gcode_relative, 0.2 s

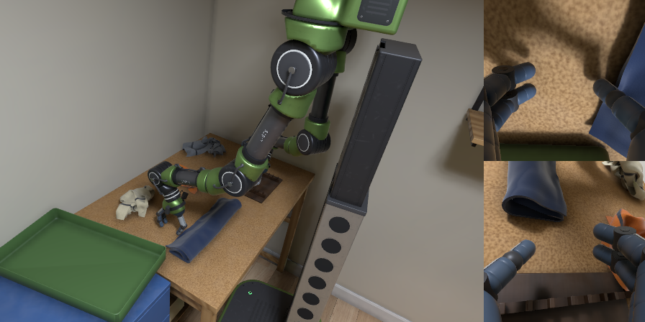R 315 -215 84, 43 76 -49, 86 -19 47, 56, tips 0 -38 146, 12 36 147, -12 36 147. L 462 152 28, 11 -1 -99, -98 14 -11, 56, tips 0 38 146, 12 -36 147, -12 -36 147. Base. Camera -36 956 939, 25 -81 -52, -92 -37 13

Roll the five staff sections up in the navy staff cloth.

T1 G91 G1 X1.5 Y14.5 Z2.9 A-3.8 B1.6 C-2.1 S104.6
T1 M100 (thumb) 0.0 -16.6 0.2
T1 M100 (index) 0.0 16.5 0.3
T1 M100 (middle) 0.0 16.7 0.3
T2 G91 G1 X-1.5 Y0.0 Z6.6 A-0.3 B-0.7 C0.0 S103.8
T2 M100 (thumb) 0.0 16.2 -0.3
T2 M100 (index) 0.0 -14.6 0.3
T2 M100 (middle) 0.0 -16.8 -0.2
